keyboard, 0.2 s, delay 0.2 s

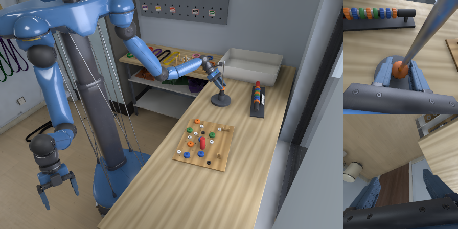R -459 761 473, 11 93 -36, 78 15 61, 94. L 298 876 1363, 57 70 -42, -59 -1 -81, 37. Base. Camera 1003, -4 63 78, 100 6 0

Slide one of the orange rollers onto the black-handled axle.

L> z11
